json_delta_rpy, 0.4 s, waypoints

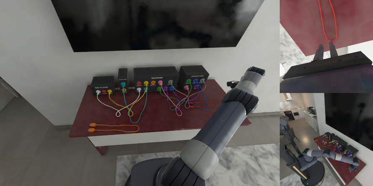R 470 -556 76, 0 -6 -100, 100 -3 0, 21. Base. Head -6 46. Camera 21 143 676, 69 -7 -72, -10 -100 0

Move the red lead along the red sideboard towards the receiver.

{"arm": {"position": {"x": -0.2, "y": -0.9, "z": -3.8}, "rotation": {"roll": 0.0, "pitch": 0.0, "yaw": 0.1}}, "base": {"forward": 0.3, "left": 0.0, "turn_left": 0.0}}
